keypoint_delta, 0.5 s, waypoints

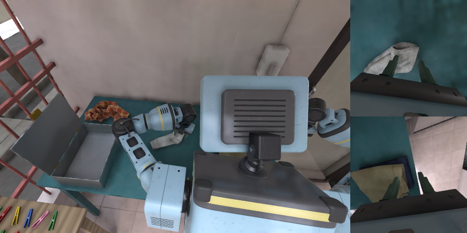R 538 666 463, 0 100 0, 99 0 -13, 49. L 44 815 596, -14 99 7, 91 15 -37, 52. Base. Camera 1569, 1 74 68, 100 -2 0

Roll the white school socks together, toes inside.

R500500500 L501517499498500502498499502 B500500500
